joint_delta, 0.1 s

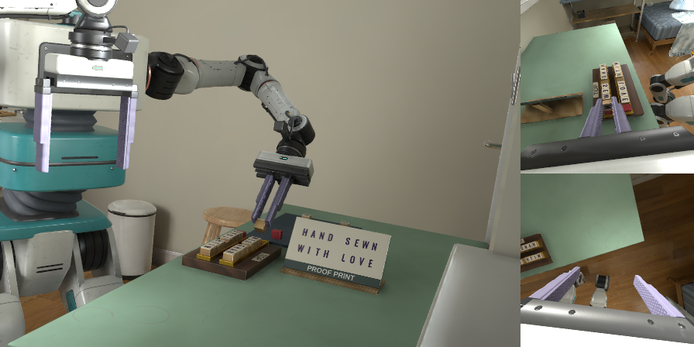R joints 110 37 -91 105 -71 96 -111, 417 -141 227, 0 0 -100, 0 -100 0, 128. L joints 56 100 -79 116 -46 45 -77, 368 320 80, 30 -65 -70, -91 -42 0, 21. Torso joints 301. Base. Camera 1331 -632 418, -71 68 -17, 68 73 11

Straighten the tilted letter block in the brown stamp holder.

L485460607548278582761479 B500500500
